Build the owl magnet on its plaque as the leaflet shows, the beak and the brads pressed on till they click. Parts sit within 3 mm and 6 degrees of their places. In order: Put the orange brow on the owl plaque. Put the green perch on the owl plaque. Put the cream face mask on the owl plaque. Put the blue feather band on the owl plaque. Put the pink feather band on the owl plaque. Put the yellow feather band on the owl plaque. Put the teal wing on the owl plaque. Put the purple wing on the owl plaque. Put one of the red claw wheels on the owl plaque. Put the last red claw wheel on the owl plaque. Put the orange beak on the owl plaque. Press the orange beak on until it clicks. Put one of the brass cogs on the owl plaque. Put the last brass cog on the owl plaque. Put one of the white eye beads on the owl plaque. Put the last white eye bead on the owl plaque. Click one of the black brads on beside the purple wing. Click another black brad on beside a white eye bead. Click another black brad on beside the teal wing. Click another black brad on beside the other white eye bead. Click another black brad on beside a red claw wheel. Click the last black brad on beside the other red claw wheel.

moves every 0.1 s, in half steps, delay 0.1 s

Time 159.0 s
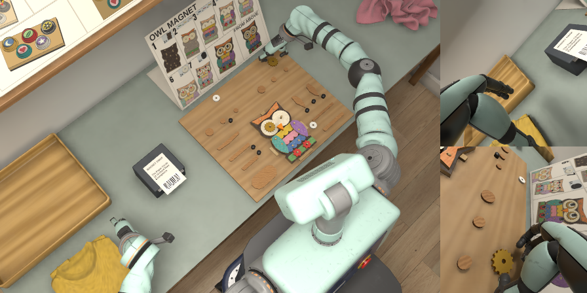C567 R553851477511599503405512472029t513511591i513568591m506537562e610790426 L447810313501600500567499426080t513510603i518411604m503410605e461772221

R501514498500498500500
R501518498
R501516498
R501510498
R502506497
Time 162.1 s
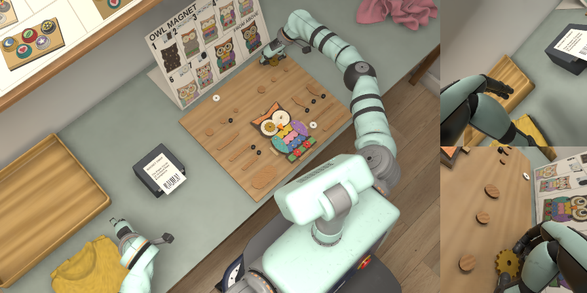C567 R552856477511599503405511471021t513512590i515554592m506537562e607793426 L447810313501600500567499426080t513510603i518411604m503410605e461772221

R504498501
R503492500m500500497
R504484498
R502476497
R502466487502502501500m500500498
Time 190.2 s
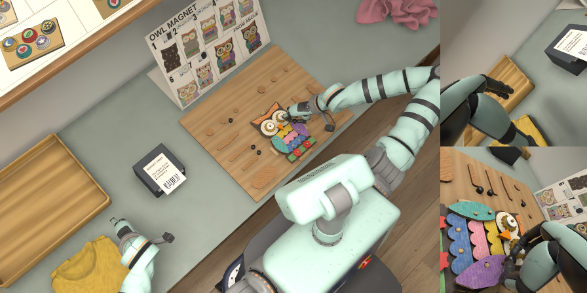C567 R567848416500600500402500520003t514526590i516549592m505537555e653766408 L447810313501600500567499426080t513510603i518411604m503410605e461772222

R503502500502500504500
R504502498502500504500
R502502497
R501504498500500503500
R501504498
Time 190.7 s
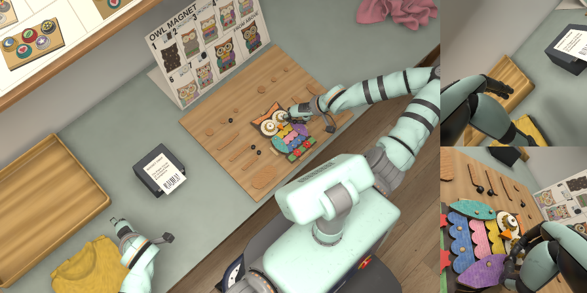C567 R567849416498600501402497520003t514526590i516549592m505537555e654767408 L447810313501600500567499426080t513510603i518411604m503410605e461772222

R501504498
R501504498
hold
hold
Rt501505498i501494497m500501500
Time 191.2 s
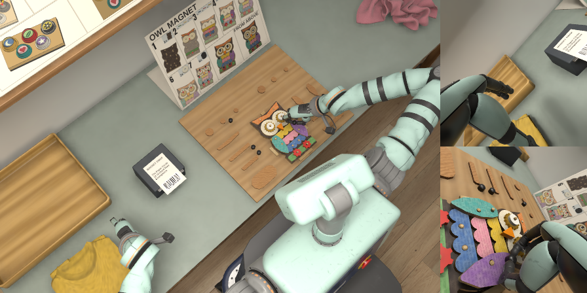C567 R567850416497600501402497520003t514526590i516549592m505537555e654768408 L447810313501600500567499426080t513510603i518411604m503410605e461772222

Rt502511495i502489493
R501502498t503517491i503484489
R501508498t503519490i504483488m500500499
R503510500
R503514500m500500498
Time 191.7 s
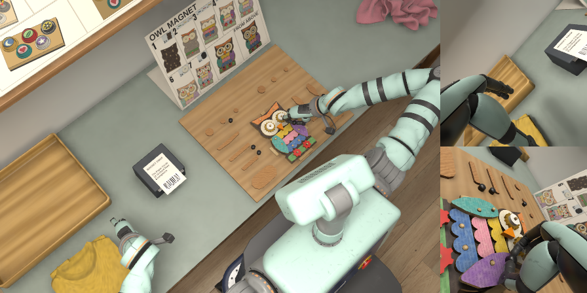C567 R567851416497600501402496520003t514527590i515548591m505537554e654768408 L447810313501600500567499426080t513510603i518411604m503410605e461772222

hold
Rt503519490
R502506501
R503500500
R503496500
R500492500
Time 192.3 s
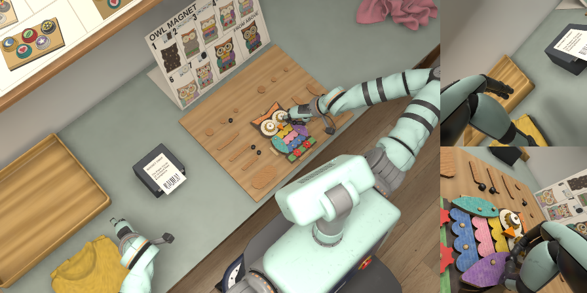C567 R567851416497600501402497520003t514527590i515548591m505537553e654768408 L447810313501600500567499426080t513510603i518411604m503410605e461772222

R500490500
hold
R501494498
hold
hold
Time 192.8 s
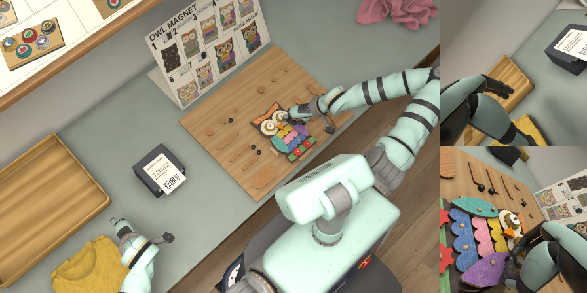C567 R567850416497600501402497520003t514527590i515548592m505537553e654768408 L447810313501600500567499426080t513510603i518411604m503410605e461772222

R503498500
R503500500t502515492i503486491
Rt501505498i501495498
Rt500499500i500501500
Rt500498500
R501498498t500498500i500502500
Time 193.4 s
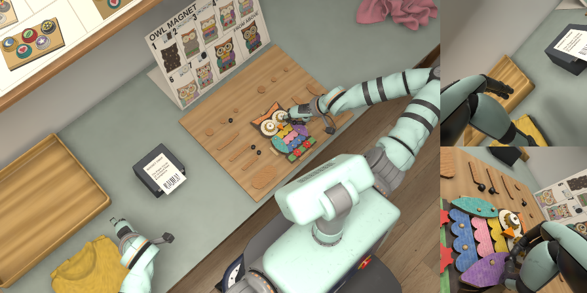C567 R567850416497600501402497520006t514525591i515550592m505537553e654768408 L447810313501600500567499426080t513510603i518411604m503410605e461772222

Rt500497500i500502500
Rt500496500i499506499m500500501
Rt500498500i499505499m500499505
R501498498t500501500m500500505
Rm500500505
Rm500500505
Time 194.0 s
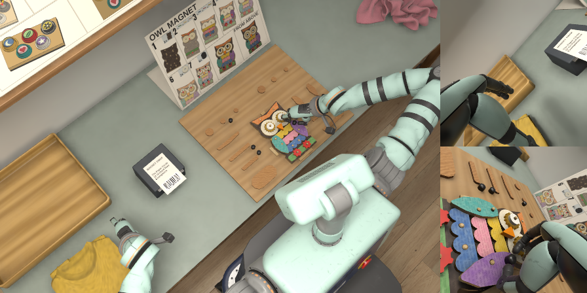C567 R567851416497600501402497520011t514523591i514555591m505537557e654768408 L447810313501600500567499426080t513510603i518411604m503410605e461772222

Rt501501500
Rm500500503
Ri500499500
R501496498
R501488498
R503480500t500497500i500503500
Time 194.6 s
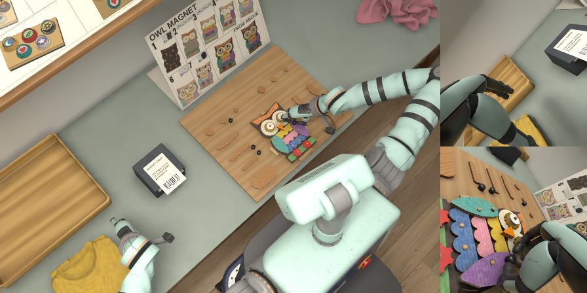C567 R567850416497600501402497520009t515524591i514555591m505537562e654768408 L447810313501600500567499426080t513510603i518411604m503410605e461772222

R512472511
R524470525500500497500
R540480544
R554490562
R559498568500500497500
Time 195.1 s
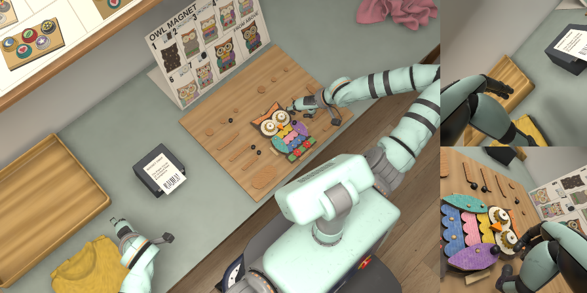C567 R573845422498600501402498520013t515521591i514558591m505537562e655759404 L447810313501600500567499426080t513510603i518411604m503410605e461772222

R556502566
R545512550
R531520535
R517520517
R508514506
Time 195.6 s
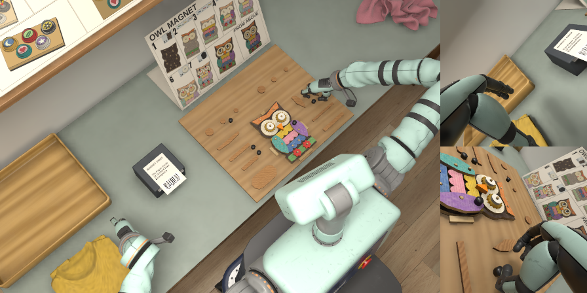C567 R585848437499600500402499520014t515521591i514558591m505537562e656758403 L447810313501600500567499426080t513510603i518411604m503410605e461772222

R506508499
hold
hold
R501496498
hold
R501500498498500499500
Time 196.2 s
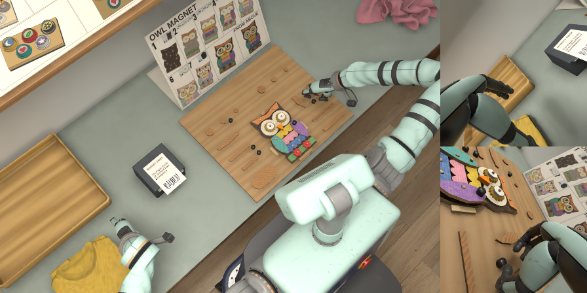C567 R586850438499600500402499520014t515521591i514558591m505537562e656759404 L447810313501600500567499426080t513510603i518411604m503410605e461772222

R501506498
R501514498
R501518498501500498500
R501516498
R501510498
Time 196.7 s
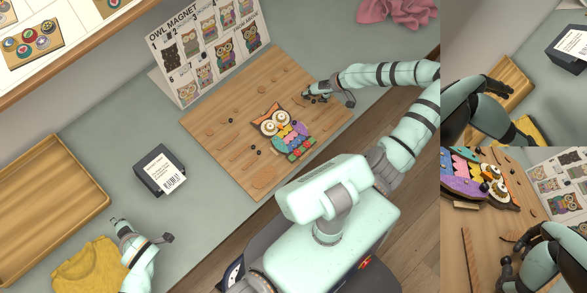C567 R586854438501600500402501520014t515521591i514558591m505537562e655762405 L447810313501600500567499426080t513510603i518411604m503410605e461772222

R501504498
hold
hold
Rt500503500i500497500
Rt500505500i500495500
hold
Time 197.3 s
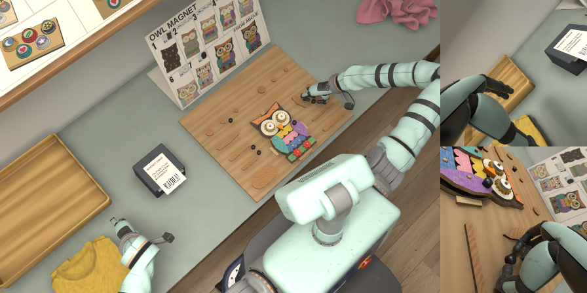C567 R586855438501600500402501520011t515522591i514557592m505537562e655763406 L447810313501600500567499426080t513510603i518411604m503410605e461772222

Ri501495500
Ri501495500
Rt500501500i501495500
Rt500502500i500495500
Rt500500499i500499499
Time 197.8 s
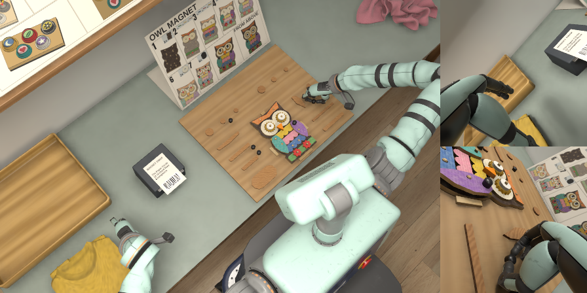C567 R586855438501600500402501520005t515526591i515550592m505537562e655763406 L447810313501600500567499426080t513510603i518411604m503410605e461772222

Rt500502498i500498498m500500498
Rm500500497
Rt501504499i501496499
R501490498m500500497
R501484498
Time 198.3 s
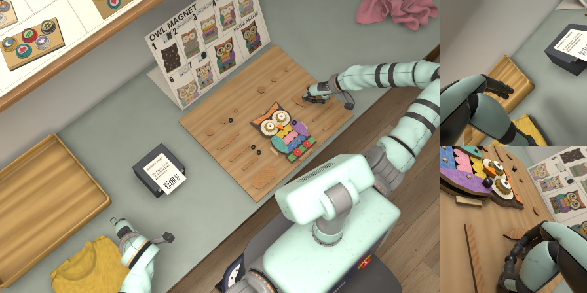C567 R586855438501600500402501520004t515526590i516549592m505537559e655763406 L447810313501600499567499426080t513510603i518411604m503410605e461772222

R501478498t500504498i500496498m500500497
R497472498
R482464487m500500497
R465458477
R440466463
